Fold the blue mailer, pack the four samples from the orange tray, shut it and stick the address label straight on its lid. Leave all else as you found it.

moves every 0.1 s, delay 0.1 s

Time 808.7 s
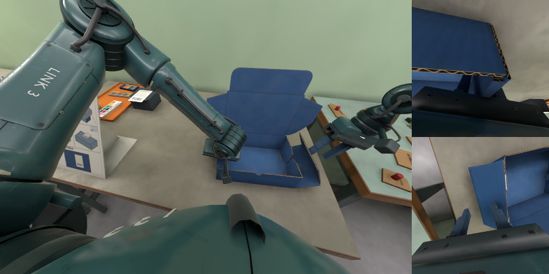C546 R587586319468595504406468511053e629537246 L508603331494588546402486513034e455507320 E512546

R494508503503500523500
R493511503504500526510
R491511503504501526500
R486508503503501522486
R479502504501500514500
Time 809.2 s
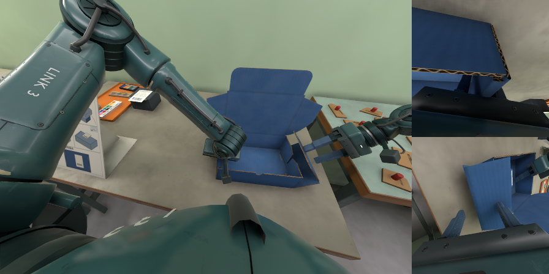C546 R583590320432573509427432509073e630542242 L508603331494588546402486513034e455507320 E512546

R473496505500500505475
R469493506500500497500
R470495505499500490487
R474502504499501482500
R481508503500502475500
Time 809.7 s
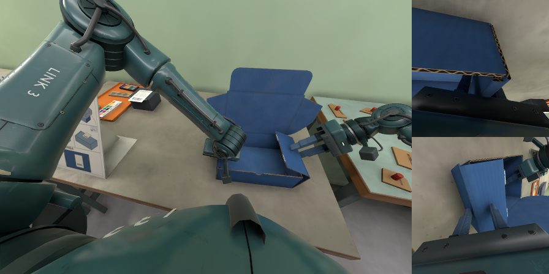C546 R569587322433574509427432509041e629544245 L508603332494588546402486513034e455507320 E512546

R490513503504504471500
R496517502508506470504
R498522502513507470500
R500524501517506472500
R502524501518505475500
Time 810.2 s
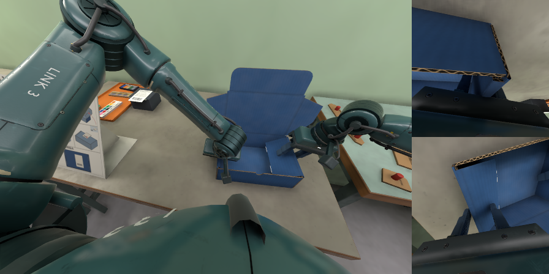C546 R565594322480594526403477511045e627540253 L508603331494588546402486513034e455507320 E512546

R503524501517503479493
R504517501512502486500
R505510500506501493490
R507506500501500498487
R506504500499499500481
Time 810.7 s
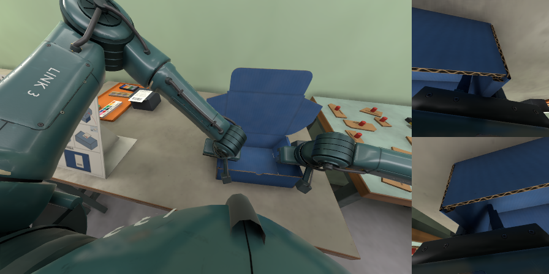C546 R567601322505588548401499512029e625543255 L508603332494588546402486513034e455507320 E512546

R508503500
R508502499498500499490
R506503500498500498490
hold
hold
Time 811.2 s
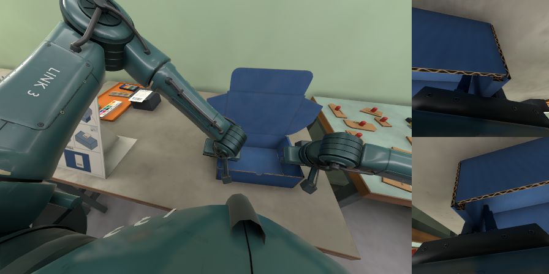C546 R569600322504588548401498512015e627542253 L508603331494588546402486513034e455507320 E512546

R502505500 L500508502502499500500
R502511500 L502494501498499497500
R502519500499501499497 L504478499493499494500
R502524500 L504464498488498493500
R502527499 L503459496484498495500
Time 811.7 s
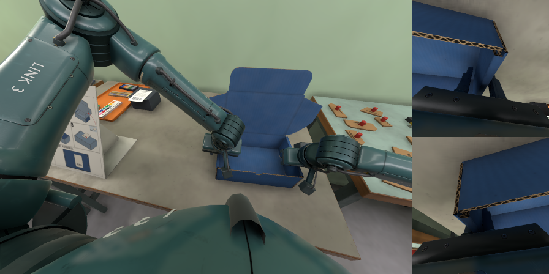C546 R569602322505587548401499512010e626543253 L509597331498592539401493513034e450505320 E512546

R503526498 L503460497480499497500
L503462497478500499500e479496497
L502476498484500500500
L502491499
hold
